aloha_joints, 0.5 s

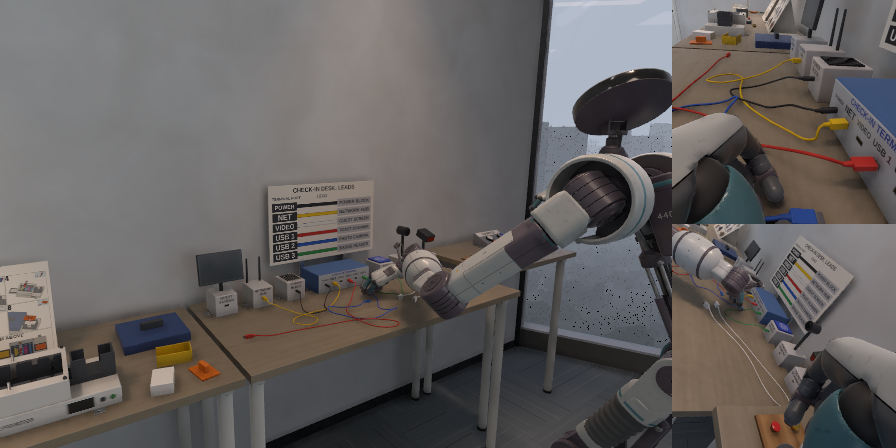R joints 61 95 -42 107 127 -49 -54, 593 -492 1087, 16 11 -98, 60 78 18, 9, tips 24 37 133, 26 80 135, 8 54 93. L joints 64 26 -49 80 -4 -98 141, 870 285 807, 58 8 -81, 13 -99 0, 10, tips 24 -37 133, 26 -80 135, 8 -54 92. Torso joints 481. Base. Camera -479 1378 1425, 81 -55 -18, -56 -83 0
[1.124, 0.449, -0.860, 1.398, -0.073, -1.705, 2.465, 0.08, 0.024, -0.037, 0.133, 0.026, -0.080, 0.135, 0.008, -0.054, 0.092, 1.071, 1.656, -0.731, 1.869, 2.214, -0.863, -0.939, 0.08, 0.024, 0.037, 0.133, 0.026, 0.080, 0.135, 0.008, 0.054, 0.093, 0.481, 0.000, 0.000, 0.000]

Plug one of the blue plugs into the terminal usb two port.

[1.116, 0.444, -0.861, 1.386, -0.080, -1.692, 2.471, 0.08, 0.024, -0.037, 0.133, 0.026, -0.080, 0.135, 0.008, -0.054, 0.093, 1.071, 1.656, -0.731, 1.868, 2.214, -0.863, -0.939, 0.08, 0.024, 0.037, 0.133, 0.026, 0.080, 0.135, 0.008, 0.054, 0.093, 0.481, 0.000, 0.000, 0.000]
